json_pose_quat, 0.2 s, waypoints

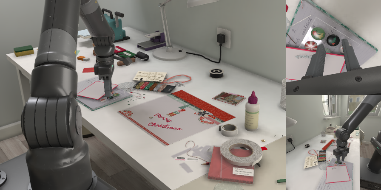R 526 414 36, 0 0 -100, -72 -70 0, 34. Camera -360 -784 702, 60 68 -42, 73 -68 -5
{"arm": {"position": [0.526, 0.414, 0.036], "rotation": [0.000, 0.921, -0.389, 0.000], "gripper": 0.034}}

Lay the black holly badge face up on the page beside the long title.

{"arm": {"position": [0.526, 0.414, 0.026]}}
